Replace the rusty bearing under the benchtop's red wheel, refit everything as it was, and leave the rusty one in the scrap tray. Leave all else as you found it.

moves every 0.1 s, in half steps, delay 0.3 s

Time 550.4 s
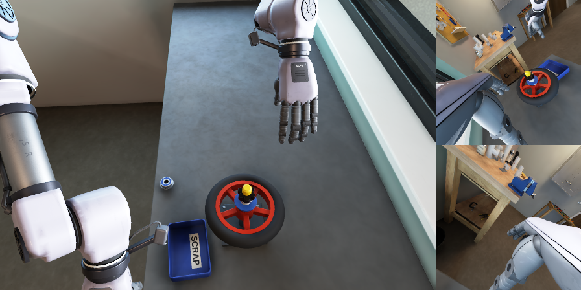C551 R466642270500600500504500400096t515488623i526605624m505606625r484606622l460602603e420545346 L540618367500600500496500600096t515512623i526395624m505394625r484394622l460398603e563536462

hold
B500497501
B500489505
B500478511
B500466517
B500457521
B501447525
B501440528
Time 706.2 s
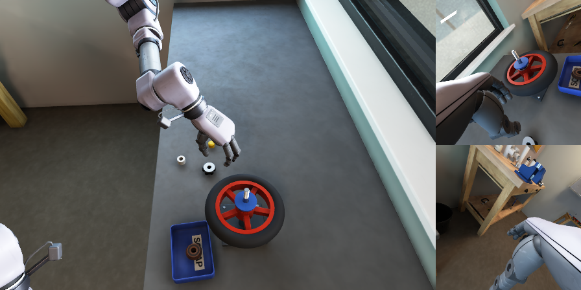C551 R423663268500600500533500406096t515488623i526605624m505606625r484606622l460602603e358566327 L500651367501600499410501543044t515483624i523424626m505424626r489460566l473463559e449592452

L422546552502500502500
L433562546i500499500m500499500r500500501l500500501
L455562532
L477552518
L493532505
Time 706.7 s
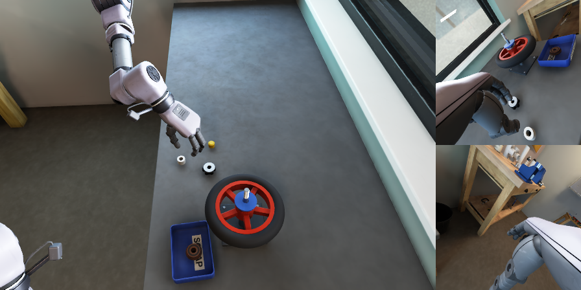C551 R423663269500600500533500406096t515488623i526605624m505606625r484606622l460602603e358566327 L478661381500600500410500543040t515481624i523426625m505426626r489460566l473463560e427593465

L498516500
hold
hold
hold
hold
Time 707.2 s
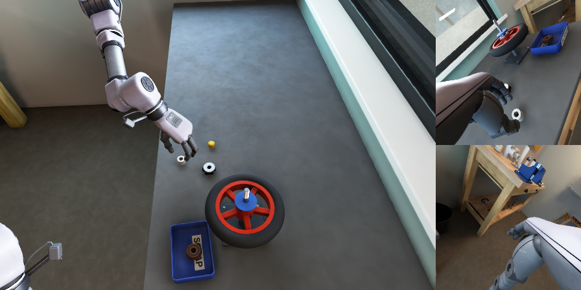C551 R423663268500600500533500406096t515488623i526605624m505606625r484606622l460602603e358566327 L473671385500600500410500543040t515481624i523426625m505425625r489460566l473463560e418594465

L500516500
L500534502t500498500m500502500
L500542500t500495500i500504500m500505500
L500538500t500492500i499508500m500508500
L500522500t500490500i499510500m500510500
Lt500489500i499511500m500511500
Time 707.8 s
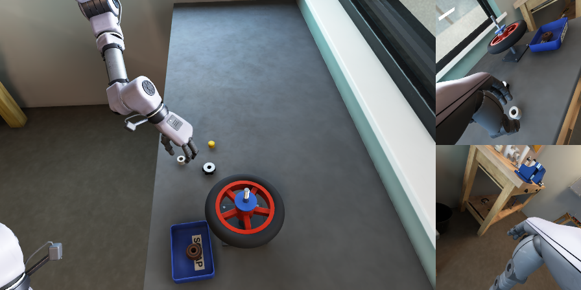C551 R423663268500600500533500406096t515488623i526605624m505606625r484606622l460602603e358566327 L473676385500600500410500543037t515479624i523427625m505427625r489460566l473463560e417596463

Lt500490500i499510500m500510500
L500500500t500498499i500500499m500501499r500500499l500500499
Li500498499r500500497l500500497
hold
L500498500t500494499i500502500m500503499r500500497l500500497
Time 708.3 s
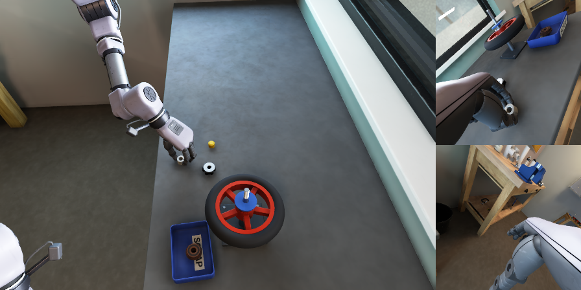C551 R423663268500600500533500406096t515488623i526605624m505606625r484606622l460602603e358566327 L473679385500600500410500543018t515471625i522438626m505438626r489460566l473463560e417596461

L500486500i500504500r500500497
L502470500m500504499l500499498
L505442495r500499498
L510420490
L525412471i500502499
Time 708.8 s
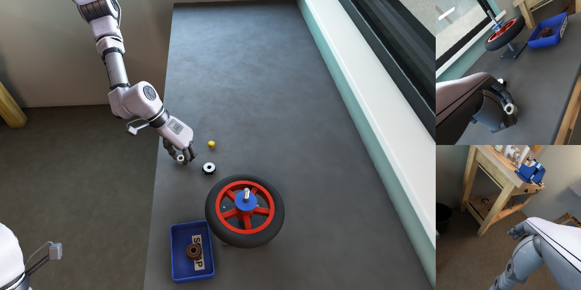C551 R423663268500600500533500406096t515488623i526605624m505606625r484606622l460602603e358566327 L473677385500600500410500543018t515470625i522436625m505437625r489460562l473463556e417596462

L539420455
L552432438
L558444433
L561452429
L562452426
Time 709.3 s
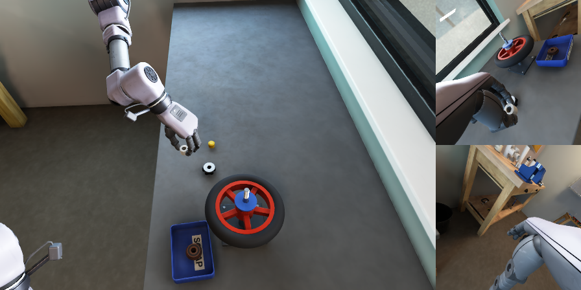C551 R423663268500600500533500406096t515488623i526605624m505606625r484606622l460602603e358566327 L481657376500600500410500543018t515470625i522437625m505437625r488459560l473462555e429594462

L562452426
L561454431
L561454429
L561454429
L562452426
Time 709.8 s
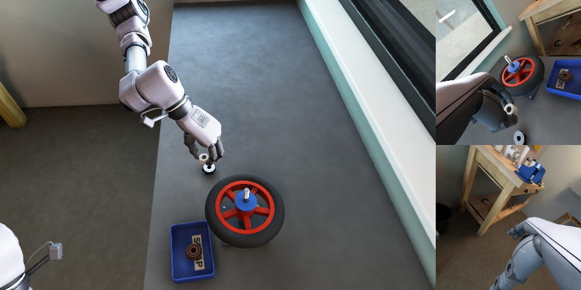C551 R423663268500600500533500406096t515488623i526605624m505606625r484606622l460602603e358566327 L495646360500600500410499543018t515470625i522437625m505437625r488459560l473462555e442597449

L563452428
L559458431
L554468436
L539484453
L524500472
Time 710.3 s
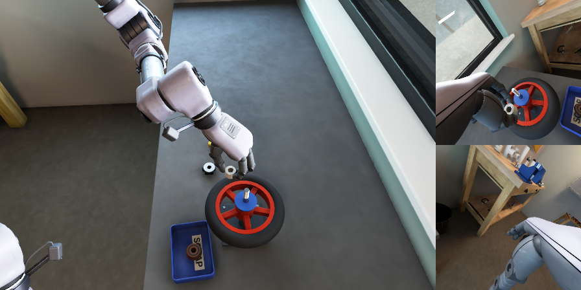C551 R423663268500600500533500406096t515488623i526605624m505606625r484606622l460602603e358566327 L512633340499600500410499543018t515470625i522437625m505437625r488459560l473462555e455597424

L510506490
L505504495
hold
Lt501495499i500502500
hold
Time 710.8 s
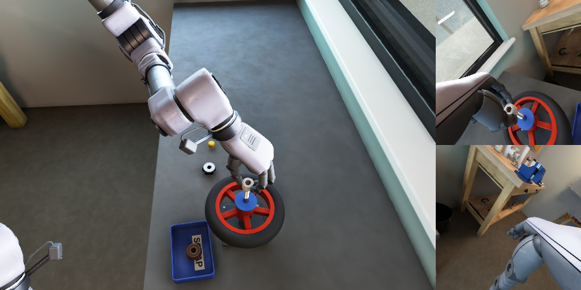C551 R423663268500600500533500406096t515488623i526605624m505606625r484606622l460602603e358566327 L518631333499600500410499543018t515470625i522437625m505437625r488459560l473462555e456596414

hold
L498508500500500498500
L498514500499500496500
L498518500
L498516500
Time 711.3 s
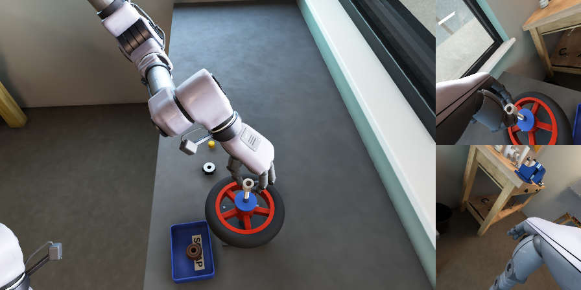C551 R423663268500600500533500406096t515488623i526605624m505606625r484606622l460602603e358566327 L519631332500600500410500543018t515470625i522436625m505437625r488459560l473462555e456596414

L500516500
L500518500
L500526500
L500534500
L500536500
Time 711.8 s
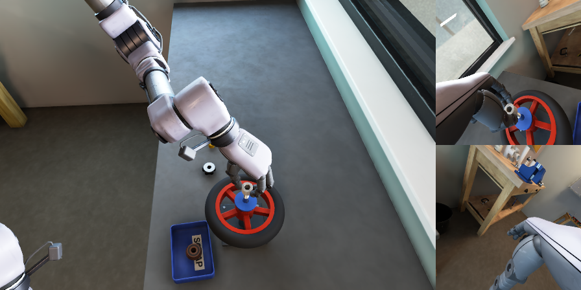C551 R423663268500600500533500406096t515488623i526605624m505606625r484606622l460602603e358566327 L518636333501600500410501543018t516470625i522437625m505437625r488459560l473462555e454597414

L500536500
L500532500
L500530500m500502500
L500528500
L500526500
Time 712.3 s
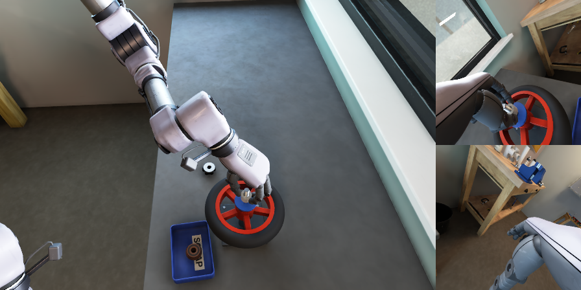C551 R423663268500600500533500406096t515488623i526605624m505606625r484606622l460602603e358566327 L518644333501600500410501543018t516470625i522437625m505437625r488459560l473462555e451599413

L498530502
L496538503
L495540505
L493538507
L493528509
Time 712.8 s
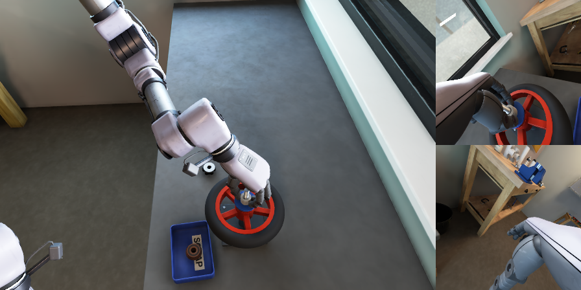C551 R424663269500600500533500406096t515488623i526605624m505606625r484606622l460602603e358566327 L519647332502600499410502543019t514475625i522440624m505441624r488459560l473462555e450599411

L493518509t501493499i500499500m500499500
L493508507t500498500m500501500
L497498505t500502500
L499496504t499503501m500501500
Lt500503500m500501499
